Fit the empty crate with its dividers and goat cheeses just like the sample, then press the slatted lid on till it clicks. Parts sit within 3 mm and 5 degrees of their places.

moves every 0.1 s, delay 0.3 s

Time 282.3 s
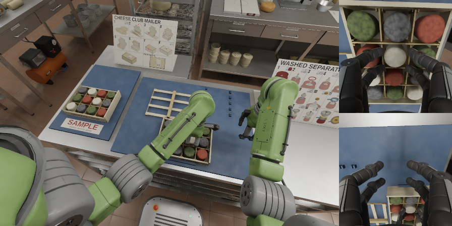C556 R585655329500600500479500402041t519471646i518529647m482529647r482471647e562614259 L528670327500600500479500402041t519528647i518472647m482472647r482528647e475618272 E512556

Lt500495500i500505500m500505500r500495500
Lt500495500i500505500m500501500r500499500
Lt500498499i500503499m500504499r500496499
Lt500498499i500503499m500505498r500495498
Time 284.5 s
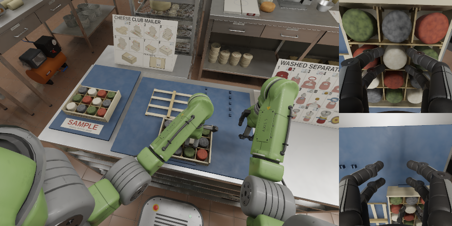C556 R585655329500600500479500402041t519471646i518529647m482529647r482471647e562614259 L528671326500600500479500402040t519528647i518472647m482472647r482527647e474618271 E512556

R536496491 L481478504r500501500
R544496489 L466484508e488498497
R538500490e509496502 L466493508e488507497
R527503493e506497501 L474500506e492508498
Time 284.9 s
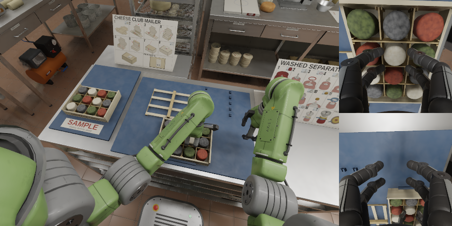C556 R592654328500600500479500402041t519471646i518529647m482529647r482471647e565613259 L527665327501600500479500402041t519528647i518471647m482472647r482528647e473616271 E512556

R513502497 L486502503
R504500499 L494502501
hold
hold
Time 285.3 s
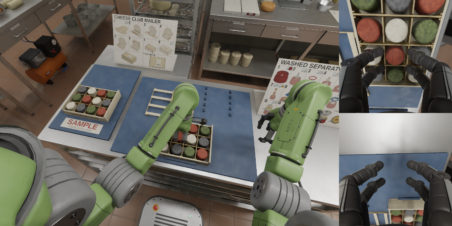C556 R607654324500600500479500402041t519471646i518529647m482529647r482471647e569610260 L514662330501600500479500402041t519528647i518471647m482472647r482528647e468617270 E512556

hold
hold
R498499499
hold
hold
